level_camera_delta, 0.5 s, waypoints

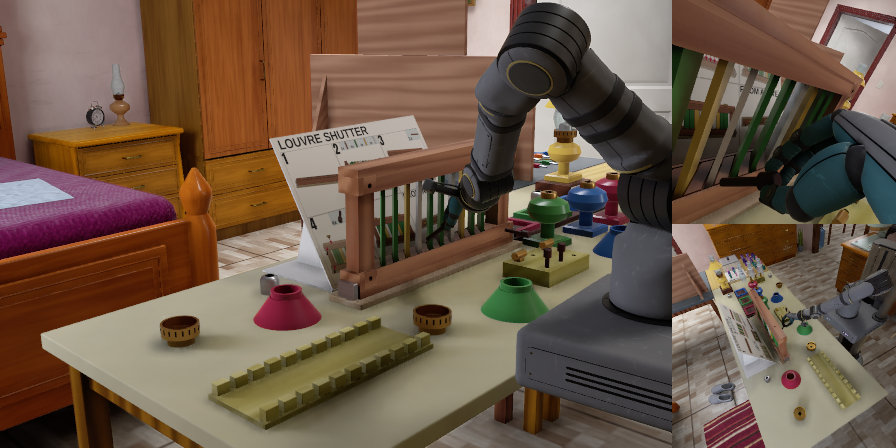R 193 350 1337, -29 84 45, 32 -36 88, 8, tips 12 29 104, 20 50 105, 6 50 105. Base. Camera 479, -1 25 97, 100 3 0

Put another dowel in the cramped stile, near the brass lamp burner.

R443560426518517542492t501512496i499494498m500495498
